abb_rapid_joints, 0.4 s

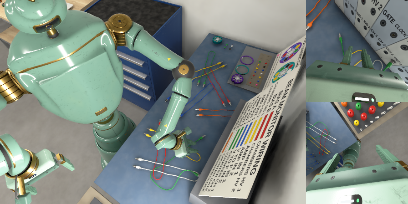R joints 120 48 -100 109 -108 115 -159, 419 -223 405, 0 0 -100, 0 -100 0, 110. L joints 75 27 -112 84 77 -109 -7, 506 275 79, 31 61 -73, 89 -45 0, 28. Torso joints 427. Base. Camera 746 5 993, -52 23 -82, 55 83 -11
T_ROB_R: MoveAbsJ [120.0,48.4,-100.2,108.6,-108.5,115.0,-158.9], vmax, fine, tool0;
T_ROB_R: g_MoveTo 110.0;
T_ROB_L: MoveAbsJ [75.0,26.7,-111.6,84.4,77.1,-109.2,-7.1], vmax, fine, tool0;
T_ROB_L: g_MoveTo 27.7;
Set_torso [426.7];
Set_base [0.0,0.0,0.0];

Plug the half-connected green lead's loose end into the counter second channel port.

T_ROB_L: MoveAbsJ [74.0,27.5,-112.1,79.8,87.1,-113.0,4.6], vmax, fine, tool0;
